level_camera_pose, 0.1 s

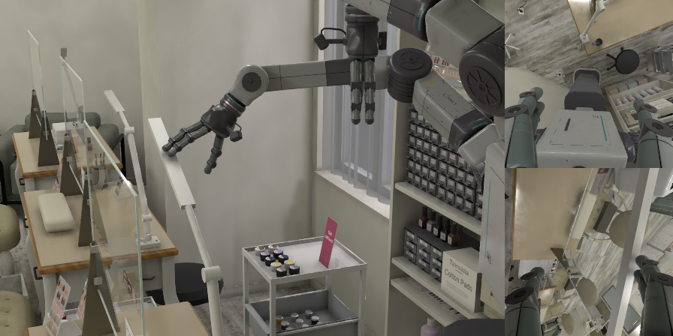R -152 482 1737, -63 77 -8, -55 -51 -66, 126, tips 0 -75 146, 12 75 146, -12 75 146. L 188 275 1327, 0 100 0, 7 0 100, 126, tips 0 75 145, 12 -74 147, -12 -74 147. Camera 1842, 0 28 96, 100 1 0
R462621684437577492445449434126t500500500i500500500m500500500 L547569582500600500507500600126t500500500i500500500m500500500

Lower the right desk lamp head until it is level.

R461628686439578487444445438126i500499500m500499500
